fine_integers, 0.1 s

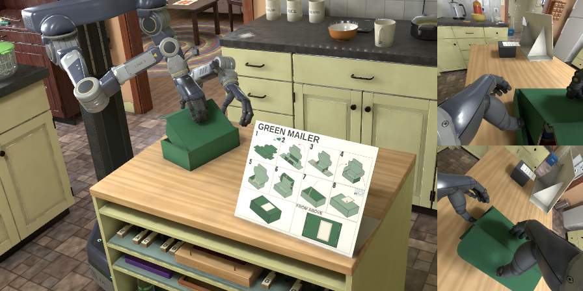R 526 4 146, -24 -1 -97, 97 7 -24, 83, tips 14 -3 124, 21 96 125, 4 95 125, -12 97 121, -27 95 107. L 585 132 82, 15 -63 -76, -97 -23 -1, 71, tips 19 -3 124, 21 -89 125, 4 -89 125, -13 -89 122, -28 -90 109. Base. Camera 1871 -1031 885, -68 57 -46, 68 73 -9
52612,449,14634,-20170,-21697,2607,8348,1445,-290,12411,2076,9609,12502,384,9507,12461,-1228,9669,12129,-2702,9533,10679,58481,13174,8192,20453,-16180,7559,7052,1851,-319,12406,2055,-8874,12483,435,-8868,12503,-1257,-8897,12166,-2761,-9012,10892,0,0,0

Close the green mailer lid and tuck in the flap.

52906,376,13731,-20566,-22125,1743,8319,1475,-306,12426,2076,9600,12506,381,9570,12559,-1223,9689,12127,-2750,9771,10556,58489,12623,7211,20531,-16205,7549,6811,1566,-579,12421,2087,-8943,12465,376,-8921,12467,-1256,-8914,12166,-2795,-9135,10885,0,-4,-1
